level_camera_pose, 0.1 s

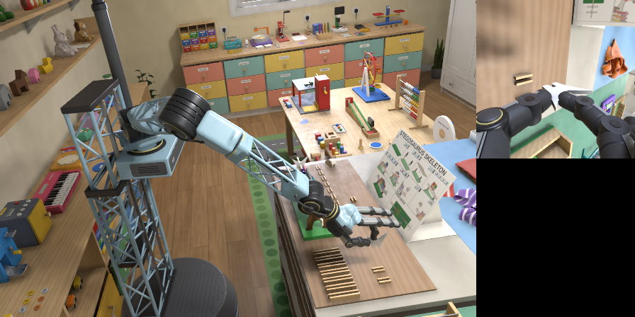R 326 923 1018, 68 73 6, 73 -68 6, 5, tips 0 -16 175, 30 103 173, 0 12 178, -30 104 172. Camera 1071, -6 48 87, 99 12 0
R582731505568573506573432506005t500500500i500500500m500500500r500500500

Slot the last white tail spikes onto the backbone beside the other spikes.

R579720513568573506573432506000t500512495i500498501m500482492r500497501
